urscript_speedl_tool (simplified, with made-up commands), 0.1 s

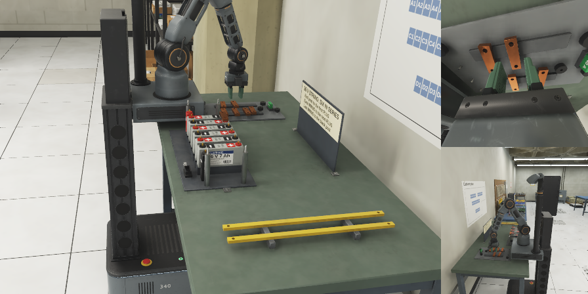R 94 670 1994, 0 100 0, 98 0 21, 36. Base. Camera 739, 2 42 91, 100 -4 0

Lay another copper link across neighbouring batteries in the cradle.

speedl(in_tool([0.005, 0.001, 0.001, 0.00, 0.00, 0.00]), a=5)
rq_move(157)
set_base([0.000, 0.000, 0.00])
